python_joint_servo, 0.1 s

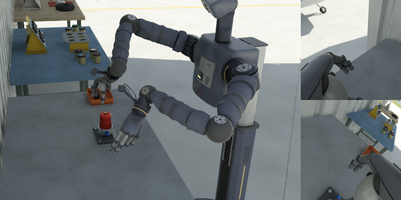R joints 111 24 -121 98 80 -98 153, 560 -202 186, 15 -4 -99, 15 -99 7, 70, tips 15 4 125, 24 90 126, 6 90 125, -10 40 66, -22 39 59. L joints 71 43 -74 110 32 -99 131, 609 213 184, 44 -22 -87, -45 -90 -1, 61, tips 15 -9 124, 24 -85 125, 7 -85 125, -10 -41 66, -21 -39 60. Torso joints 746. Base. Camera 1007 1441 962, -36 -83 -42, -92 38 4
right.servo_j([1.936, 0.422, -2.109, 1.712, 1.391, -1.718, 2.663])
right.gripper.move(0.070)
right.move_thumb(0.015, 0.004, 0.125)
right.move_index(0.024, 0.090, 0.126)
right.move_middle(0.006, 0.090, 0.125)
right.move_ring(-0.010, 0.040, 0.066)
right.move_little(-0.022, 0.039, 0.059)
left.servo_j([1.245, 0.752, -1.289, 1.920, 0.551, -1.721, 2.284])
left.gripper.move(0.061)
left.move_thumb(0.015, -0.009, 0.124)
left.move_index(0.024, -0.085, 0.125)
left.move_middle(0.007, -0.085, 0.125)
left.move_ring(-0.010, -0.041, 0.066)
left.move_little(-0.021, -0.039, 0.060)
torso.move(0.746)
base.move(0.000, 0.000, 0.000)

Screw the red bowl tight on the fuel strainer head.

right.servo_j([1.979, 0.505, -2.158, 1.819, 1.225, -1.651, 2.621])
right.move_index(0.023, 0.089, 0.126)
right.move_little(-0.021, 0.039, 0.059)
left.servo_j([1.245, 0.751, -1.289, 1.921, 0.551, -1.723, 2.285])
